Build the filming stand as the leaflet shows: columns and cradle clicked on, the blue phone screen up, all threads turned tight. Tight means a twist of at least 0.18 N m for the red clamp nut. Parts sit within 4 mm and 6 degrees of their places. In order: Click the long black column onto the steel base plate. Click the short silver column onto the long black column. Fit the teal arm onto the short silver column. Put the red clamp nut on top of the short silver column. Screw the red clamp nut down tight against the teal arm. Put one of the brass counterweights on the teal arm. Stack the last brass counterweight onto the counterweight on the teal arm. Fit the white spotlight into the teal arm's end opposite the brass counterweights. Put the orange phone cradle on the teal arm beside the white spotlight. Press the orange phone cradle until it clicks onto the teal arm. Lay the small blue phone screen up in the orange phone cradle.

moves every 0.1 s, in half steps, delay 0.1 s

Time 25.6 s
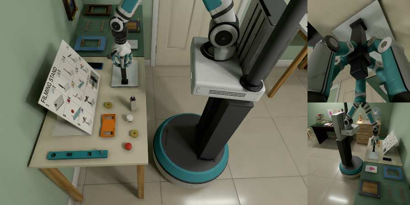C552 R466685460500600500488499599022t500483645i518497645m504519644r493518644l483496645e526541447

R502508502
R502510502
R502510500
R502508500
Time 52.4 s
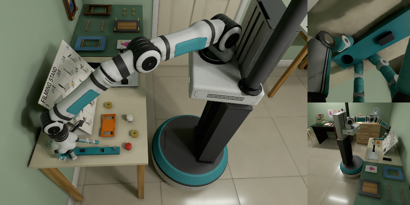C552 R416719346500600500506500400035t500472648i613463629m514519647r486519648l387464629e497610389

Rt500540468i494502505m479471474r521471473l506502505
Rt500542464i492503507m480468472r520468471l506502505
R502496502m485468474r516467473l506502505
Rt500540466i494502505m487467475r514467474l506502505
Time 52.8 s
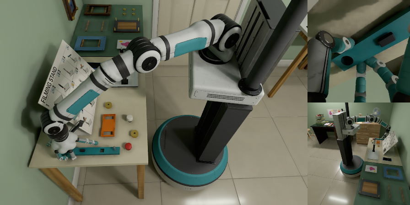C552 R416719346500600500506500400027t500476645i606465635m507519644r493519644l393465634e497610389

R502484502i494502505m488467475r513466474l506502504
R504460500i494502504m488466475l506502504
R508436495498498504500i497501502m489466475r512466474l507502504
R517420491495498510500l507502504
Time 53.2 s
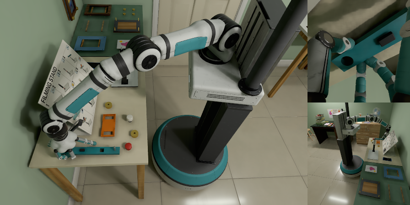C552 R416714346499600500506500400027t500476645i598468641m507519644r493518644l400468639e498602389

R523412490491500515500m489466474r511465474l507502504
R530418500489500519500m490466475r510466475l506502503
R533428510487500521500l505502503
R539432517487500523500m491466475r509465475
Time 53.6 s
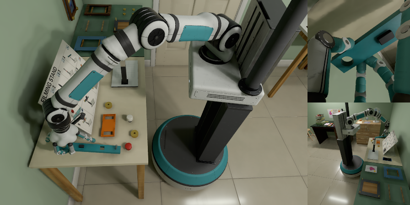C552 R421698344487599493507494400027t500475645i597469642m508518644r493518644l408470644e505575391

R546432527485500523500
R553430537486502525500m492466475r508465476
R557430548486506525500
R560432558485512521500m492466476r506465477
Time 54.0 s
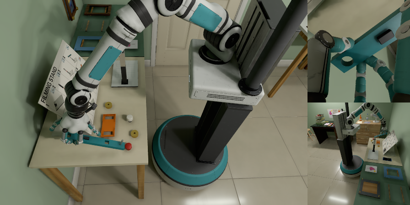C552 R429683350468593483508484402027t500475645i597469642m508518644r493518644l411471645e517552399

R559436566487520509500
R555440569488526497500m493466476r505465477
R549446571489532491500
R545450575491534491500t500542465m495466477r504466478
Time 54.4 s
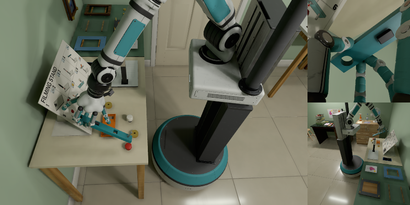C552 R440671362459589479497476403026t500474645i597469642m508517644r493517644l411471645e528541406

R541454579493534490500
R537458582493534490500m496466478r503466479
R534462584491536491500r502466479
R530464586491536493500
